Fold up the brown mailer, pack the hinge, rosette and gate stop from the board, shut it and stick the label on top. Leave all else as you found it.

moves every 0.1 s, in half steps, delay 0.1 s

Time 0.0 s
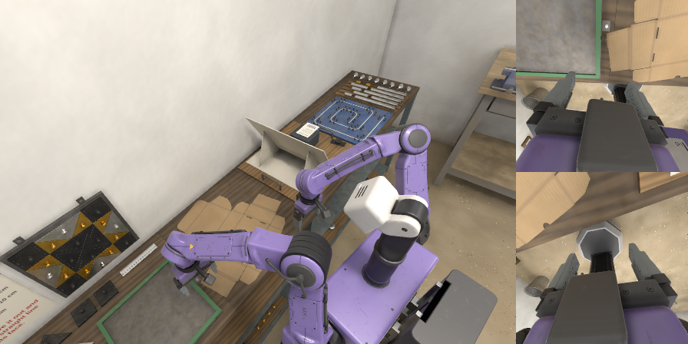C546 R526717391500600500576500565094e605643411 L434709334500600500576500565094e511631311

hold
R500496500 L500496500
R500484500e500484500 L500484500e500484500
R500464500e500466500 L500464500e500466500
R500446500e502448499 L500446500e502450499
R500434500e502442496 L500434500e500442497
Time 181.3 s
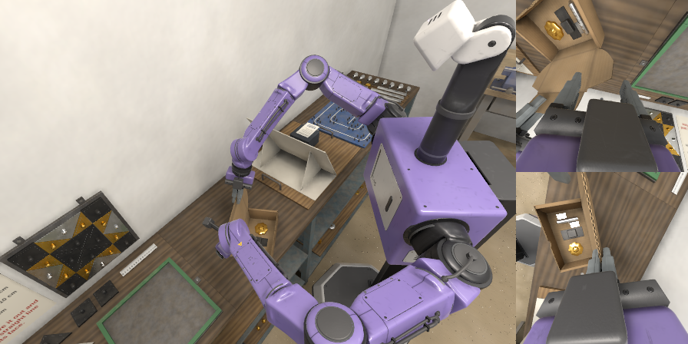C546 R462694400467592480406470518007e536600457 L457702359476589538430511429073e517627274

R508506497507498533500e524422413
R507506500507500533500e523428396
R513510501509500532500
R514510500510500537500
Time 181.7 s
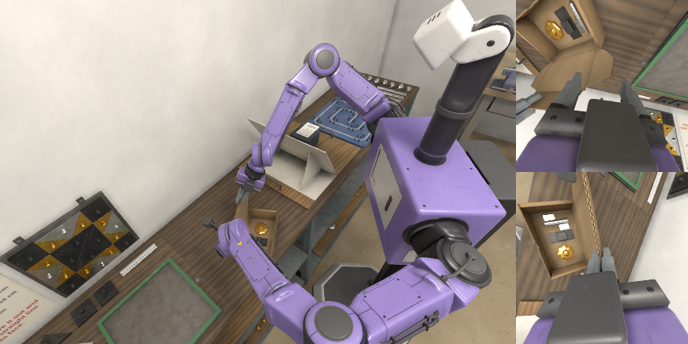C546 R464695399449584482414452516006e540589445 L456702360476589538430511429073e517627274

R513510501510500541500
R508510502509500547500
R506512501511500557500
R509514499513500571500
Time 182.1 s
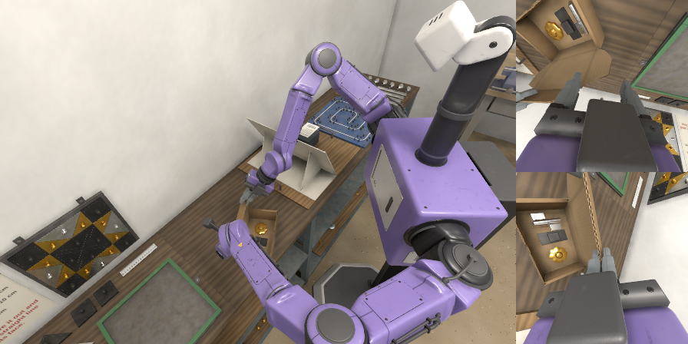C546 R468695399432572486426434513006e538597455 L457702360476589538430511429073e517627274

R512516497515500581500
R514516496514500587500
R516516495514500587500e435636473
R516516495514500587500e439636451
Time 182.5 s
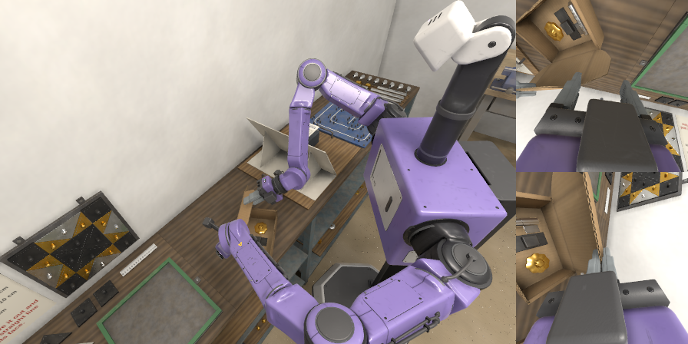C546 R470697399408538491461408507006e529616458 L457702359476589538430511429073e517627274

R516516495517500587500e446632428
R514518493517500587500e456634426
R510516493517498587500e474638431
R507516493517498587500e490638444
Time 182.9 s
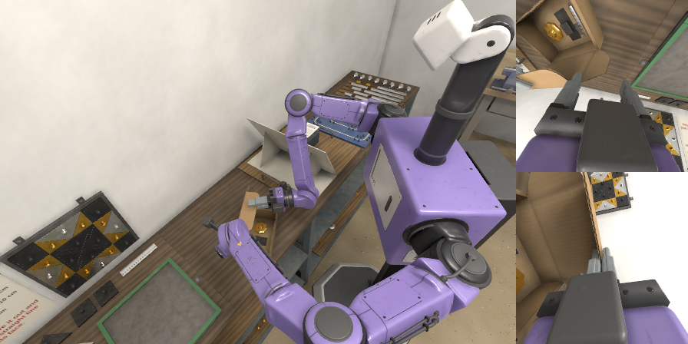C546 R472700399401493493507400499006e522636448 L456702360476589538430511429073e517627274

R504512492513498568500e499606462
hold
hold
R501500497
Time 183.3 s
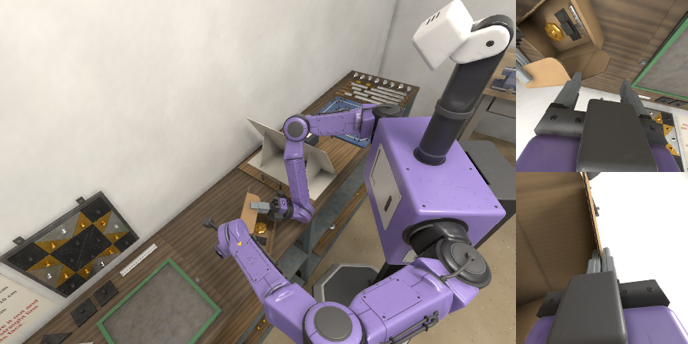C546 R473702398409461491540409493006e522650443 L456702360476590537430511429073e517627274

hold
hold
R494494499496500476500
R490488499492500451513
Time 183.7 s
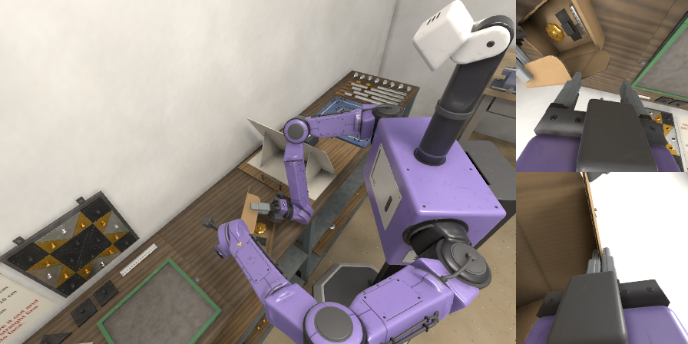C546 R473702398409460490541409493006e521649443 L456702360476589538430511429073e517627274

R490482499487500429500
R496480501486500421530
R503480501486502416500
R511476502487502415517
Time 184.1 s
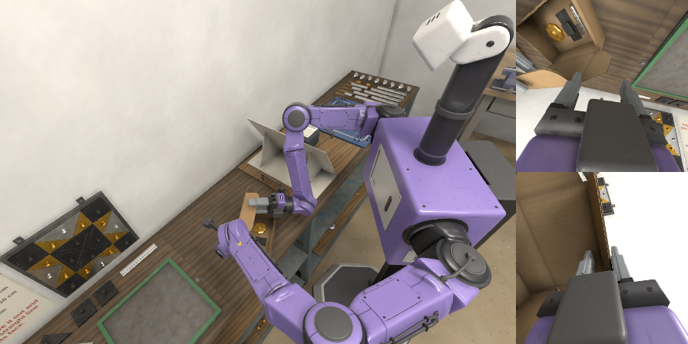C546 R471699398401494491506400500038e521622437 L456702359476589538430511429073e517627274

R533464500486502416500
R553450501492498422504
R556450516514482441500
R542458535535462463503
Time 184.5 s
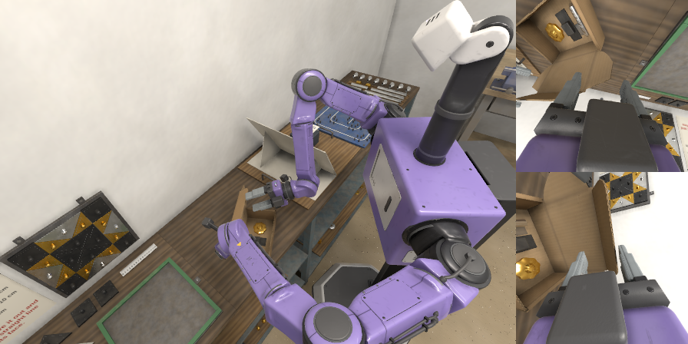C546 R476693398407537491463407506059e535593438 L456702360476589538430511429073e517627274

R521474543544456483500
R507488543539460494500e548462540
R500496536532468498500e528510608
R498498533528472499500e526550672
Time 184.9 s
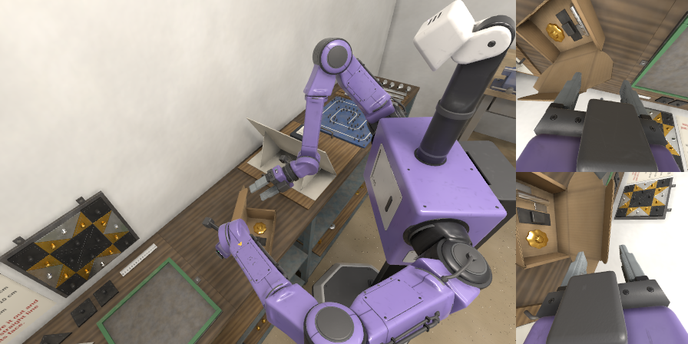C546 R480688404415550481454414477062e545584444 L456702360476589538430511429073e517627274

R499498534526472500503e535576692
R500498543534464501500e554588685
R497500554544454502500e570580655
R495504561556442502503e577556614
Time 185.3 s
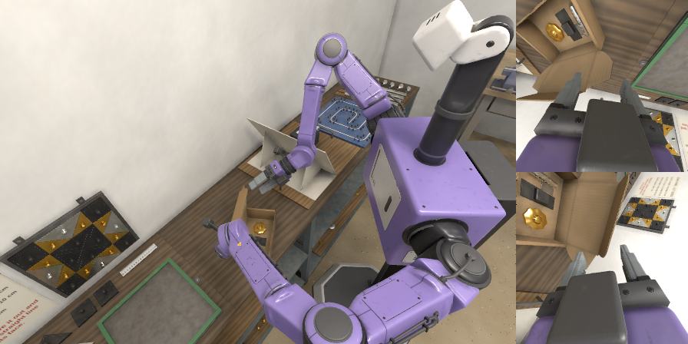C546 R480688410419554476459420456065e552596473 L456702360476589538430511429073e517627274

R493510567563434502500e568522568
R492516568569428503503e547492524
R491522566572426501500e522468490
R488528558573426502500e494458461
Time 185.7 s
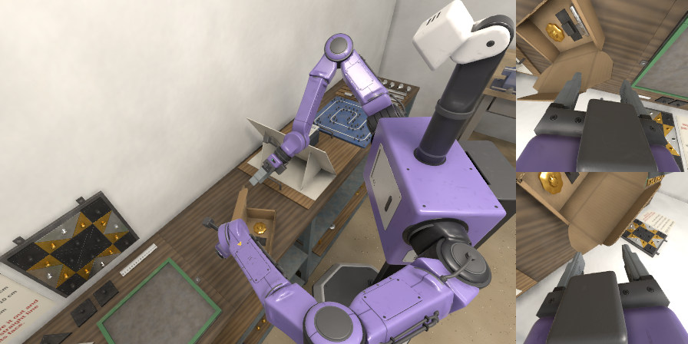C546 R479690420429563469482441422071e561598481 L456702360476589538430511429073e517627274

R485536539575426501500e467456438
R480546518573426502500e442460419
R477556491574426499500e420470397
R477556477565434501500e420480392
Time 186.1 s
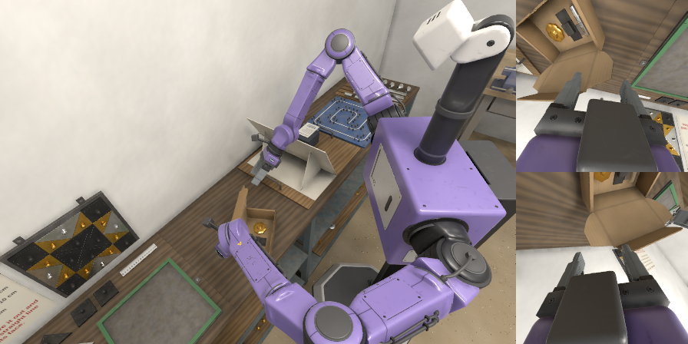C546 R476696427441575470518477404071e554591470 L456702360476589537430511429073e517627274

R485540477543454500500e443490420
Re470496455
R498506497
R501500502503498501500
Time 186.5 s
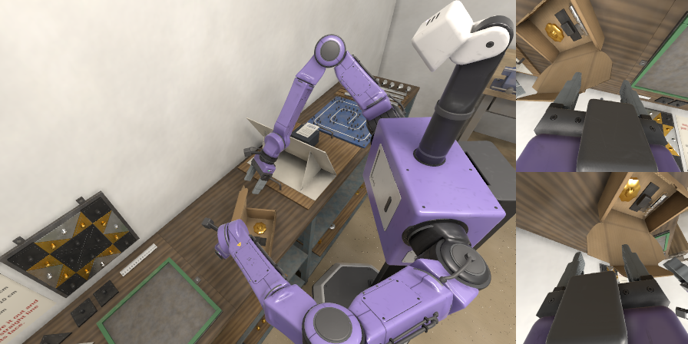C546 R474702423448582475542499409071e547590460 L456702359476589538430511429073e517627274

hold
R500500500
hold
R489500505499500496500 L506502501502500513500
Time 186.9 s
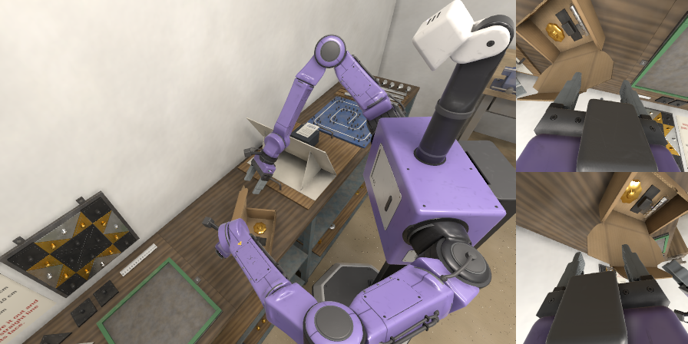C546 R474702424448582476542500409071e547590459 L456702360476589538430511429073e517627274

R478502510498500489500 L515504505503498527500
R467516507498500489500 L513518513504498528500
R463534495497500492497 L503536522506498520495
R464550485 L490552528
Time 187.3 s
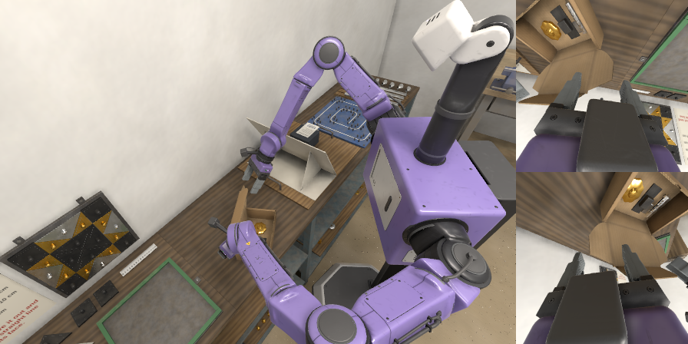C546 R470703425452584475542497409071e543591456 L458703361465585538430504429073e518626273

R467558479500502500483 L483558533502498503482
R485546481501512502500e469538501 L495546525499488503500
R508526483502526503486e486524512 L514528515498474504485e489504524
R531510485503542505500e500514522 L533510507499458506500e494496516
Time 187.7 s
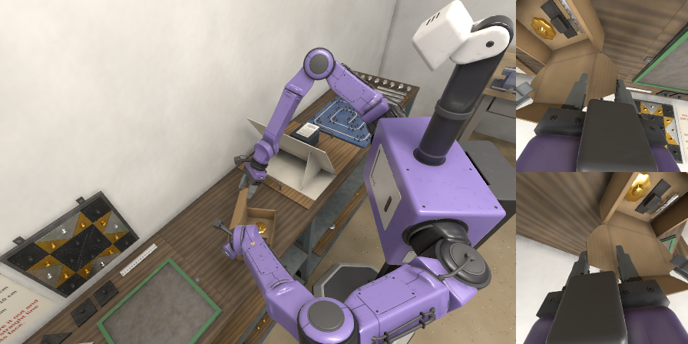C546 R465711423451584477539498408042e538597455 L455711364461584537433502426041e515628278

R540504476502550506486e500516522 L546506513502450506486
R537506476502556511500e494522516 L541504511502444511500
R532506476502556513490 L538504514504444514490
R529506471500554519500 L535504517505444518500
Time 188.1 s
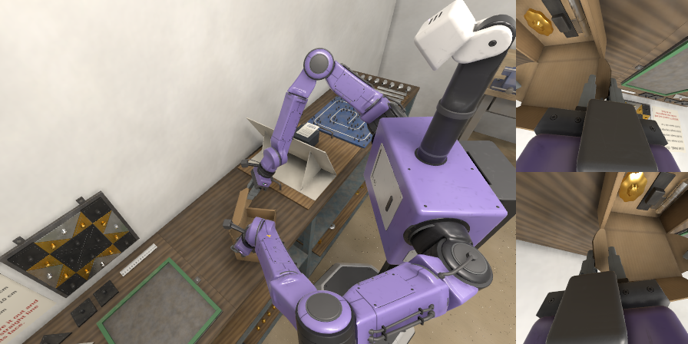C546 R471712419444582492513500401015e537600458 L462713365450582526454500411015e514628281

R529508467501552523497 L536506522508448523497
R529510467501546531500 L536508522510454529500
R527514468501536538500 L534512523512464537500e483544551
R521510474500524533500 L525510517509476532500
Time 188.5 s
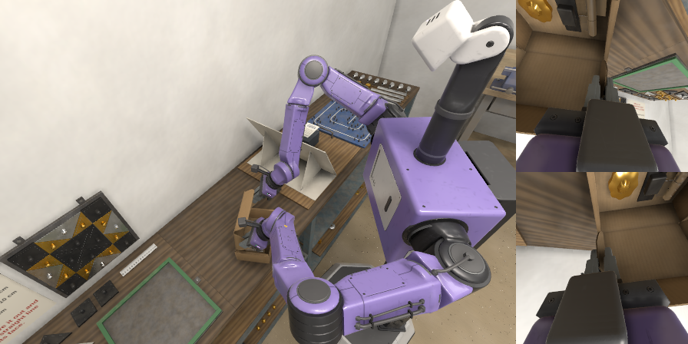C546 R475714415434575510486501401012e531606453 L467714368435574513480500402012e511632290

R512506482
L508500504502494511500
hold
hold
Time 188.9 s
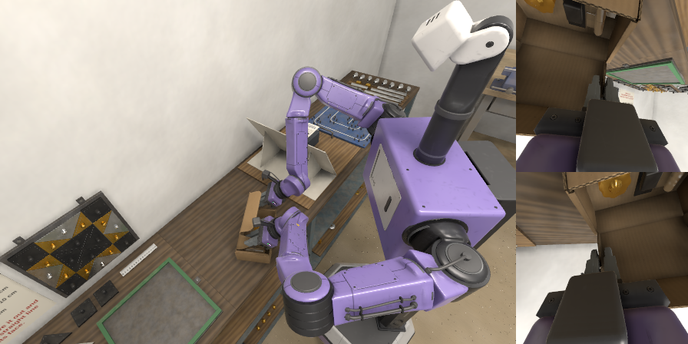C546 R477715412427566516478499402012e528610451 L470715370425566510488501401012e510636293

hold
R502498499501500502495 L501498502500500500495
hold
R502498499500500500497 L501498502500500500497
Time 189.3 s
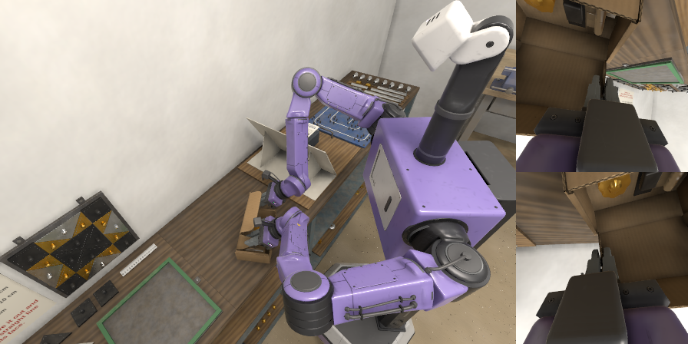C546 R477715412426566516478499402007e528610450 L470715370425566510489501401007e510636293

hold
R503502501501500504500 L502502499501500504497
R508506504502500513500 L508506495502500513500
R513512506505500526500 L512512490504502524500
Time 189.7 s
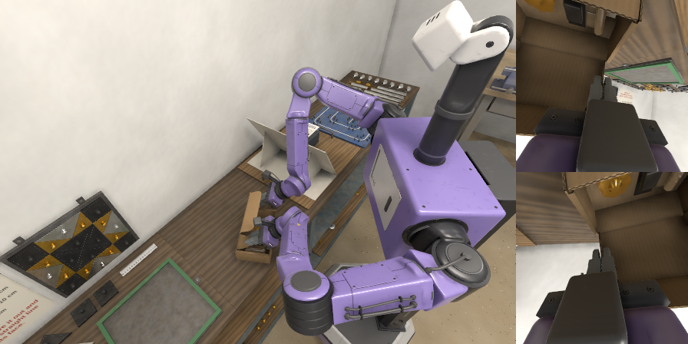C546 R478715412426565516478499403006e528611450 L470715370425565509489501401006e510636293

R519518504506500534500e473562484 L518518491506502534500
R519524500507500541500e468580480 L519524492507500541500
R518526498507500543500e469592478 L519526497507500543500
R517528496507498543500e474602479 L518528498507500543500
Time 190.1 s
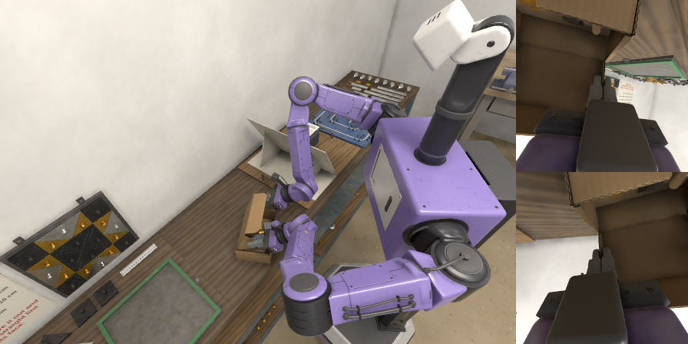C546 R480718413415550518478498402006e523621447 L473718368414550512488502401006e510644294

R514528496507498543500e480610484 L516528499507500543500e505568533
R514530496507500543500 L513530498508500545500e506562542
R512532497508500545500 L512530500508500545500e508560549
R511528498506500539500 L510528501506500539500e510554548
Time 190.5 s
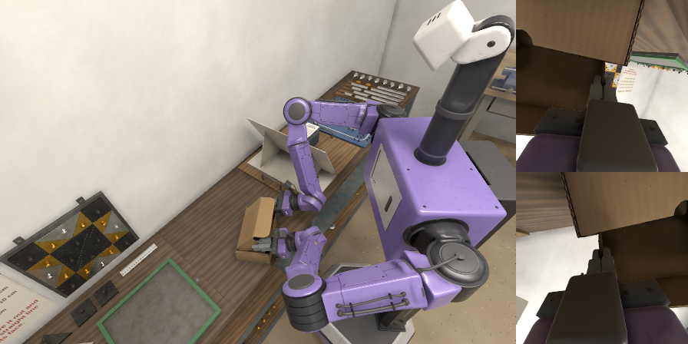C546 R483722412406527519479497402006e521639446 L475722368405527513487503401006e511654300

R507520500506500527500 L507520500505500526500
R504512499
R503506501501500504500 L500504500501500504500
R500502500
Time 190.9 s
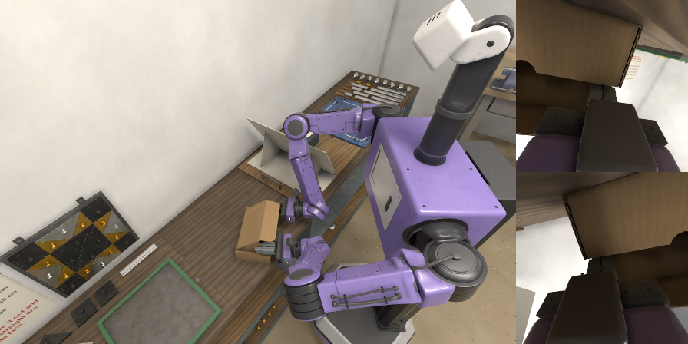C546 R484725412403512520480496402006e522649446 L477725368402512514487504401006e512659304

R500502500
hold
hold
Re497496488
Re489480462
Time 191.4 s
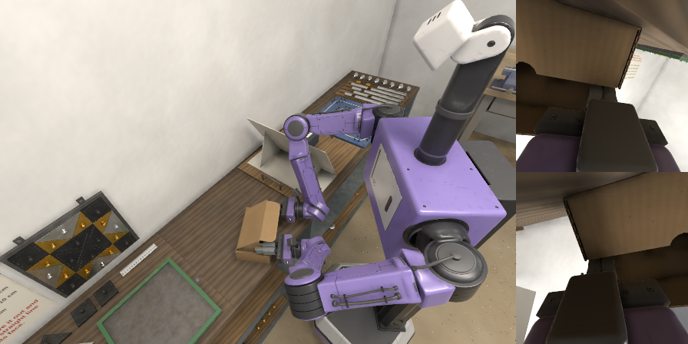C546 R484725412403512520480496402006e522649446 L477725368402512514487504401006e512659304

R500502500e484468436
Re484460413
Re487460401
Re493456390
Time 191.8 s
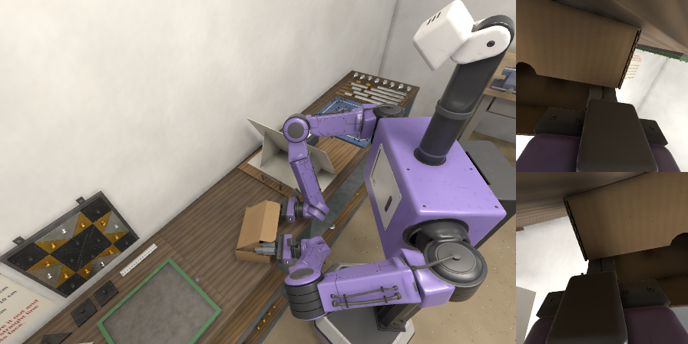C546 R484725412403512519480496402006e519643434 L476725368402512514487504401006e512659304

Re501462385
Re505470401
hold
hold
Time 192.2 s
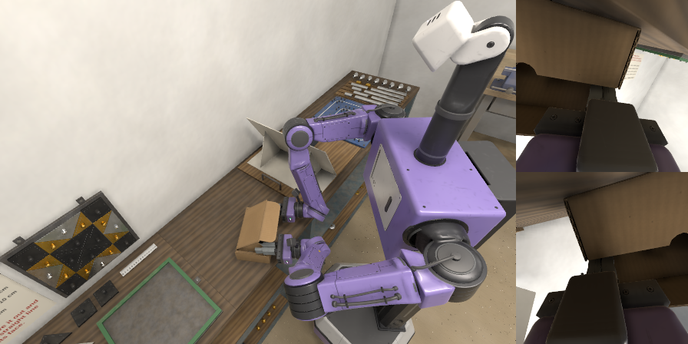C546 R484725412403512519480496402006e520638419 L476725368402512514487504401006e512659304

hold
hold
R500500500504498499505
R501500502509496499516e499502510
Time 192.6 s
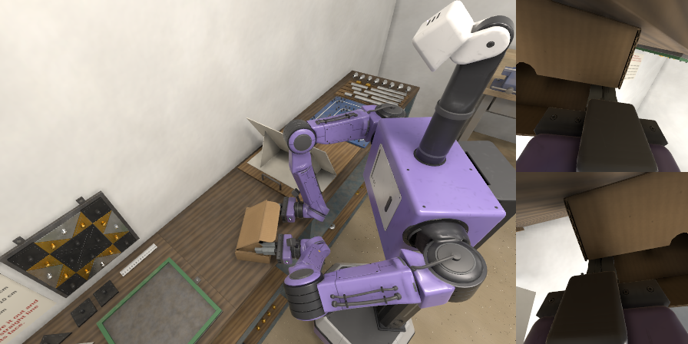C546 R484725412403512519480496402006e520638418 L476725368402512514487504401006e512659304

R500500500511494498500e498504518
R503500501511494498500
R512500500e498504518
R523498499504496499500
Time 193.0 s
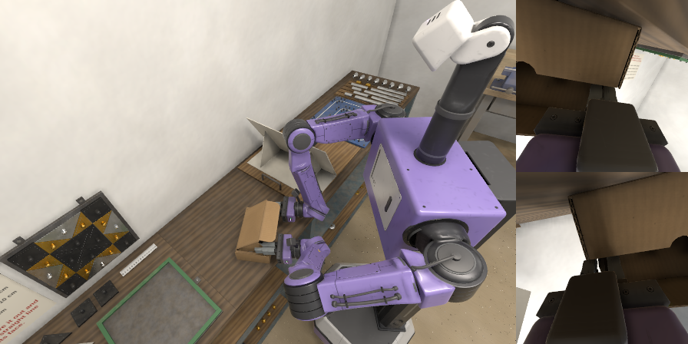C546 R484725412402512517483501401022e519638420 L476725368402513514487504401006e512659304

R549494494
R569492493502498499500
R580488498507498493500e500512514
R573486512515496486500e499492513
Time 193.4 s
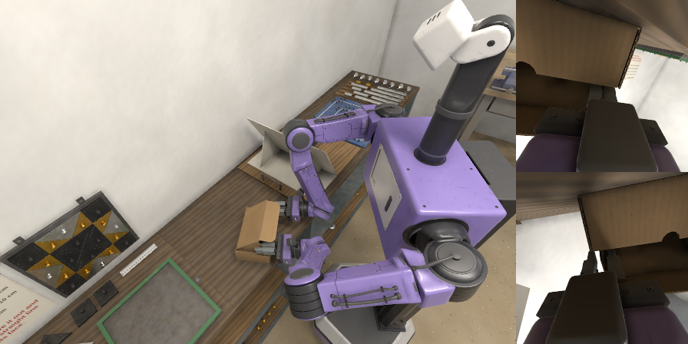C546 R492724411402513516484503401022e519640422 L476725368402512514487504401006e512659304

R546486541532492469500e499446520
R516484568544488454500e505396508
R481478577546488439500e520348523
R458474571539488432500e539316520
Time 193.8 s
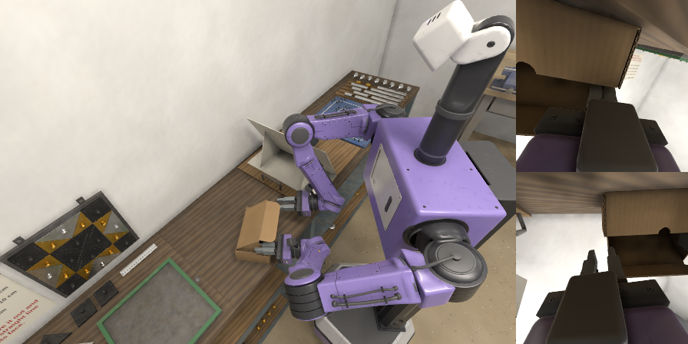C546 R499722418405526515490521403022e520628424 L476725368402512514487504401006e512659304

R437468553524490427500e562308543
R425464539513492425500e579320563
R416460529506496422500e588346572
R413458524504496418500e583378536
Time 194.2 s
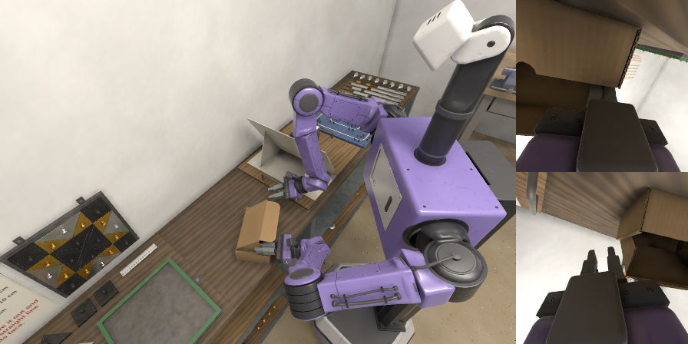C546 R489717427421558518506536407022e530599433 L476725368402512514487504401006e512659304

R424462509500494431500e563418509
R450472497496494454500e537458516
Re515492545
Re503512574
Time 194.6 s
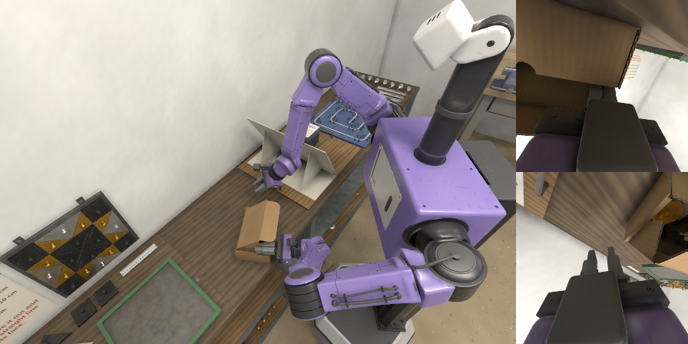C546 R478711429444581517519533407022e538589436 L476725368402512514487504401006e512659304

Re500526591 L501500502
R500502500498500497518e500530588
R484502487490500485500e499518546
R464502471481500472500e493514512
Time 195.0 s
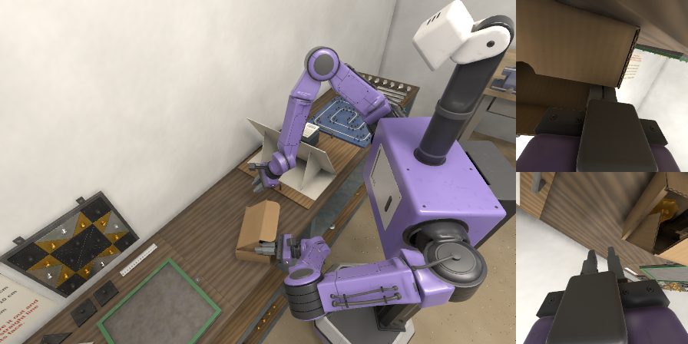C546 R477711429447583516520531407040e538593449 L476725368402512514487504401006e512659304

R444502448472498461523e482534524
R430508419460496454500e467582560
R426514398448494450518
R434524388440492448500
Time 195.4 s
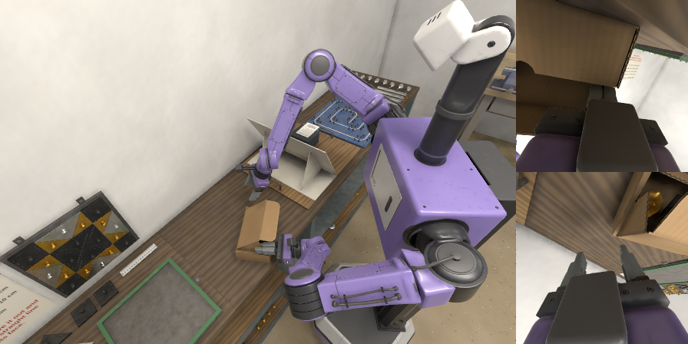C546 R469712420465594503525513404077e534603455 L477725368402512514487504401006e512659304

R447534382432490454508
R466546374423488467500
R483554382423490481500
R499552415440494492500
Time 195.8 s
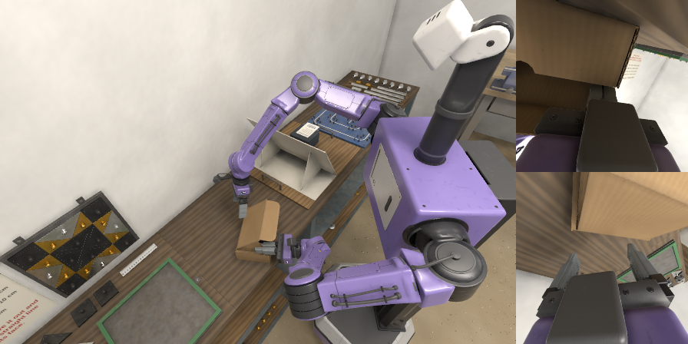C546 R460717401489594467528471409089e527628461 L477725368402512514487504401006e512659304

R509544451463498498500
R516536477
R518530488e504530509 Le500500500
R513520494
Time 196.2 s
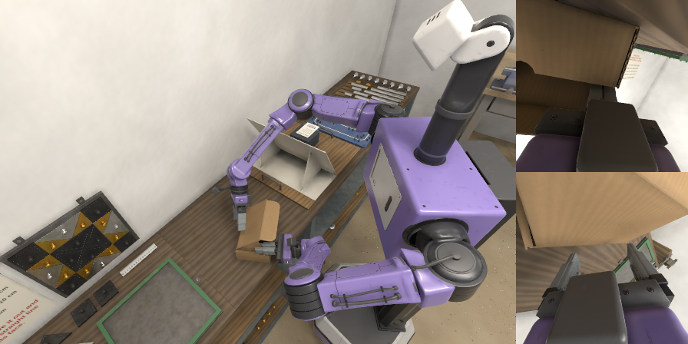C546 R461724393491585448529452417089e527638463 L477725368402512514487504401006e512659304

hold
hold
hold
hold
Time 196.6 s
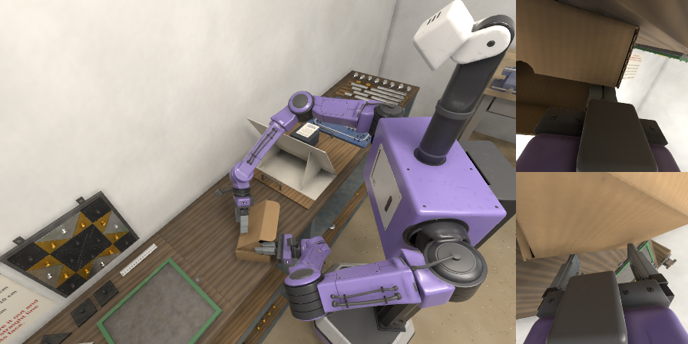C546 R462726392491584447529452417089e528640463 L477725368402512514487504401006e512659304

L500500500496504501505e496486508
L500500500494508502516e493476514
L501500502489510502500
L503500501489510502500e493470522
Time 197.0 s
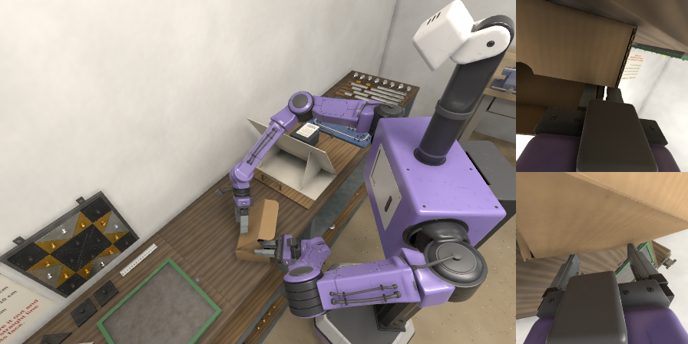C546 R462726392491584447529452418089e528640463 L477725368402512516484501401022e511656306

L511498498491508501500
L524496494e496482512
L553492489e498492508
L581490485502500499500e503512498
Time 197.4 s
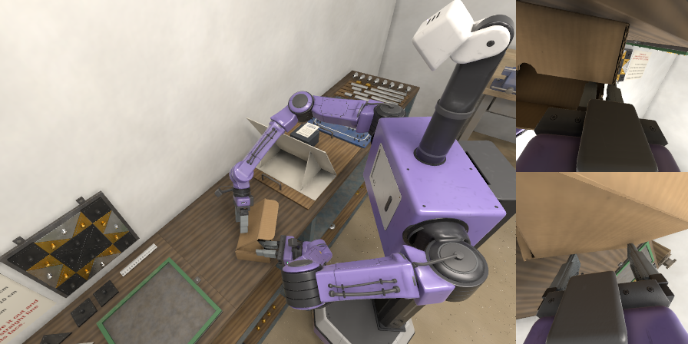C546 R462726392491584447529451418089e528640463 L480725367403512519480498402022e511653308

L604490491507498496500
L614488502513498491492
L602472521517496482500
L583450539517498472489
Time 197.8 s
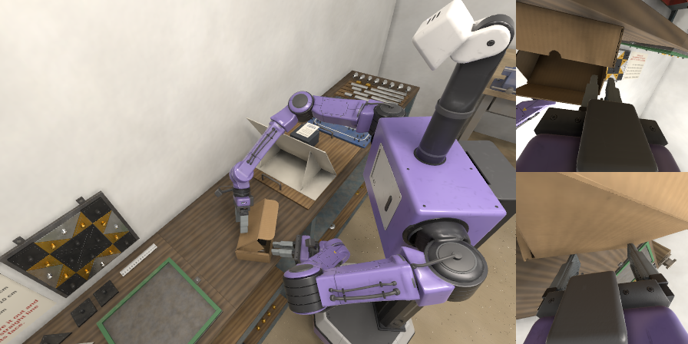C546 R462726392491584447529451418089e528639463 L497723367403516519481504402014e512659305

L550422551509498463500e489462490
L524404558501502458495e481422496
L497414564498504463500e482412509
L477440570496504472500e486426519
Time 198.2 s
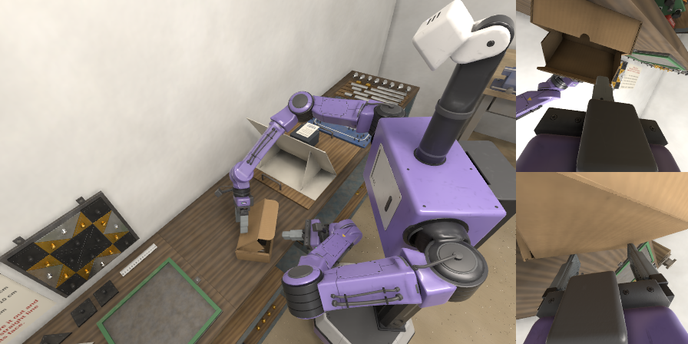C546 R462726392491584447529451418089e528640463 L502710375408535520483510402000e510651304

L458474575498504482500
L449496576497502488500
L459502558
hold
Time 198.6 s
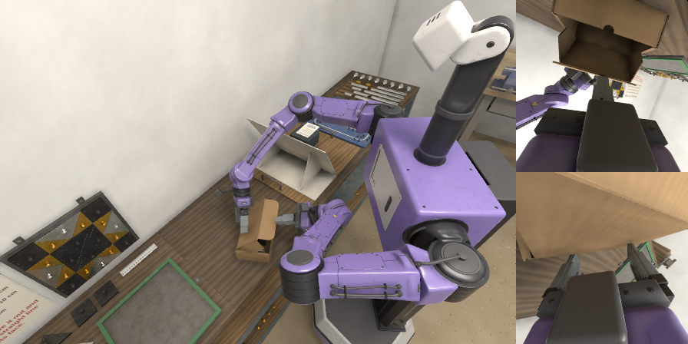C546 R462726392491584447529451418089e528640463 L496707387412543520483510402000e509644310

L490500511502500499500
hold
hold
hold
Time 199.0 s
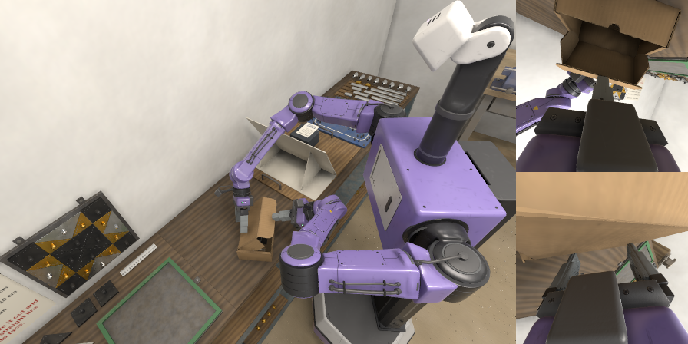C546 R462726392491584447529451418089e528640463 L495707388412544520483511402000e509643311

R507504503502494499500 L497512507501496504500
R508504504502490499500 L495524510501494509500
R509506503 L495536510503492519500
L493542507504492528500e515566533
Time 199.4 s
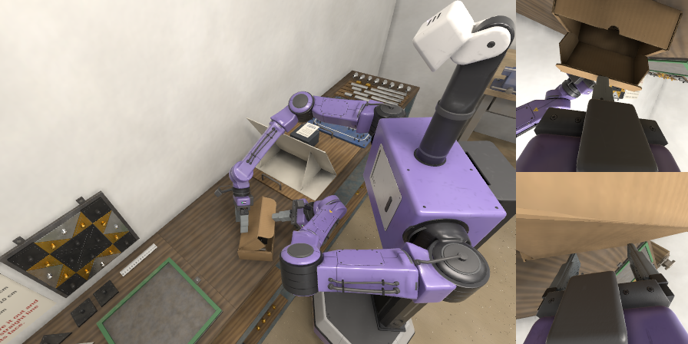C546 R463726393493584447531451418089e528640463 L494709389410540518485511402000e510647314

R504508502 L491544504505494537500
R503508501 L488542503507496543500
R502508499 L484540501505496544500
R502508499e501514502 L483536499506496542500
